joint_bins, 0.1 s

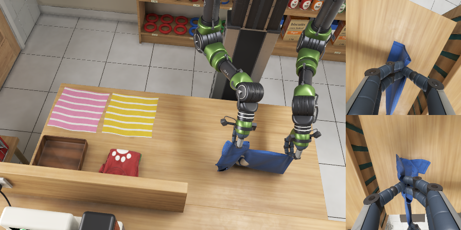R joints -28 -3 107 -21 -66 -150, 481 -55 259, 5 0 -100, -100 1 -5, 0, tips 0 -4 141, 12 8 145, -12 7 144. L joints -12 -10 106 -20 -58 -149, 472 175 209, 5 1 -100, 97 24 5, 0, tips 0 5 141, 12 -7 144, -12 -6 144. Torso joints 845. Base. Camera 1120 -280 1356, -56 -3 -83, -11 99 4

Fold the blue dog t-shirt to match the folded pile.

129 130 124 128 130 128 0 128 128 128 128 128 128 128 128 128 129 131 123 128 131 128 0 128 128 128 128 128 128 128 128 128 128 128 128 128
